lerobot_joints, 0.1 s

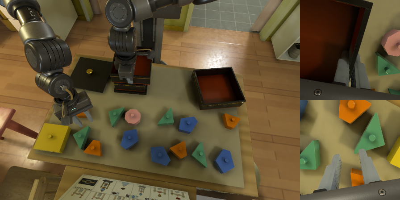R joints 110 14 -127 70 -53 24 -63, 686 -173 100, 18 14 -97, 57 -82 -1, 30. L joints 114 -5 -110 87 -69 25 93, 503 -22 132, 1 1 -100, 100 0 1, 5. Torso joints 642. Base. Camera 884 85 696, -46 -3 -89, -8 100 1
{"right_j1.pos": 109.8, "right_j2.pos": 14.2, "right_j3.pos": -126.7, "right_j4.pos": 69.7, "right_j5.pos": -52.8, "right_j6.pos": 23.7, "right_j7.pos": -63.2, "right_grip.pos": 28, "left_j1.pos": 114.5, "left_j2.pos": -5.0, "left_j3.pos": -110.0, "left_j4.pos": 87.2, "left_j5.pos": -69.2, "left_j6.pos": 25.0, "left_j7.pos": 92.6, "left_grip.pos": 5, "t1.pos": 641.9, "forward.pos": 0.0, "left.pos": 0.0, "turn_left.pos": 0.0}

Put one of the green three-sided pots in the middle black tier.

{"right_j1.pos": 105.6, "right_j2.pos": 13.3, "right_j3.pos": -127.3, "right_j4.pos": 57.7, "right_j5.pos": -51.7, "right_j6.pos": 27.5, "right_j7.pos": -75.5, "right_grip.pos": 28, "left_j1.pos": 113.6, "left_j2.pos": -6.7, "left_j3.pos": -110.4, "left_j4.pos": 85.3, "left_j5.pos": -68.8, "left_j6.pos": 24.9, "left_j7.pos": 92.4, "left_grip.pos": 0, "t1.pos": 641.7, "forward.pos": 0.0, "left.pos": 0.0, "turn_left.pos": 0.0}
